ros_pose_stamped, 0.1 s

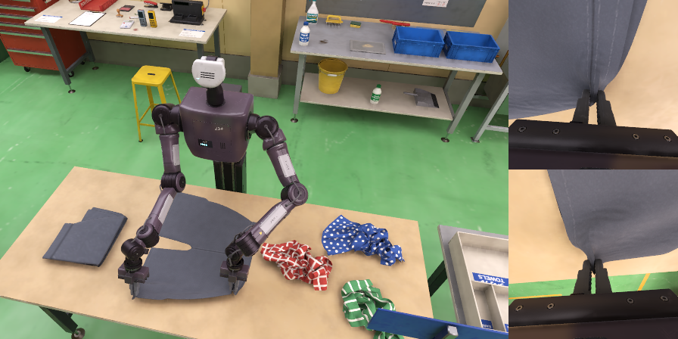R 685 -204 852, 41 0 -91, 0 100 0, 6. L 578 187 836, 29 0 -96, 0 100 -1, 10. Base. Camera 1199 383 2217, -68 -13 -72, -20 98 1
right_pose: {position: {x: 0.6848, y: -0.2036, z: 0.8520}, orientation: {x: -0.002, y: 0.978, z: 0.002, w: 0.208}}
right_gripper: {position: 0.0056}
left_pose: {position: {x: 0.5782, y: 0.1867, z: 0.8357}, orientation: {x: -0.001, y: 0.989, z: -0.003, w: 0.146}}
left_gripper: {position: 0.0102}
base: {forward: 0.0000, left: 0.0000, turn_left: 0.000}

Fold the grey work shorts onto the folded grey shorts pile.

right_pose: {position: {x: 0.6731, y: -0.2038, z: 0.8781}, orientation: {x: -0.002, y: 0.975, z: 0.002, w: 0.221}}
right_gripper: {position: 0.0069}
left_pose: {position: {x: 0.5724, y: 0.1869, z: 0.8515}, orientation: {x: -0.001, y: 0.988, z: 0.002, w: 0.154}}
left_gripper: {position: 0.0054}
base: {forward: -0.0002, left: 0.0001, turn_left: 0.000}
